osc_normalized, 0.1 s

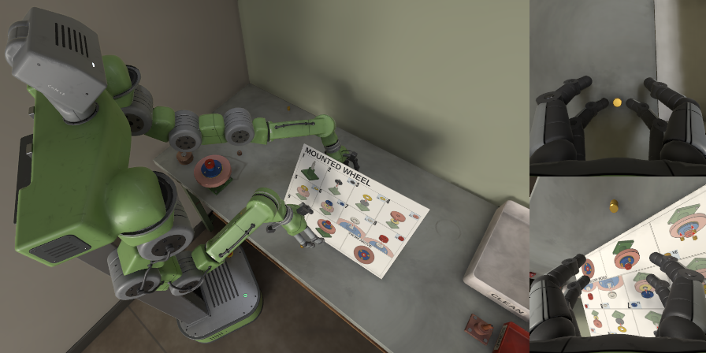R 454 -210 121, 54 -14 -83, 18 98 -5, 90, tips 19 -53 146, 18 53 146, -18 53 147, -18 -53 147. L 706 -51 33, 22 -47 -86, -90 -43 0, 73, tips 18 44 146, 18 -45 147, -18 -22 146, -18 21 147. Base. Camera 218 -547 1017, 17 55 -82, 91 -40 -8

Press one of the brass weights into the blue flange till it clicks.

[0.000, 0.000, 0.000, 0.000, 0.000, 0.000, -0.42, 0.000, 0.000, 0.000, 0.000, 0.000, 0.000, 0.000, 0.000, 0.000, 0.000, 0.000, 0.000, 0.000, 0.000, 0.000, 0.000, 0.000, 0.000, -0.15, 0.000, 0.000, 0.000, 0.000, 0.000, 0.000, 0.000, 0.000, 0.000, 0.000, 0.000, 0.000, 0.000, 0.000, 0.000]
